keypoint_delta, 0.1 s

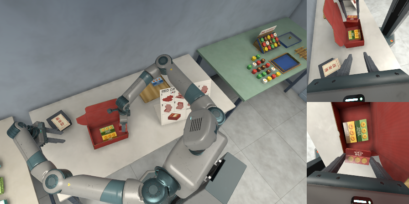R -47 1317 691, 0 100 0, -12 0 99, 96. L -396 1215 523, 56 79 25, 40 0 -92, 46. Base. Camera 1438, 10 83 56, 99 -12 0

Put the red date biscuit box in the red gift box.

R437499470510500508488500495 L500500500 B500500500
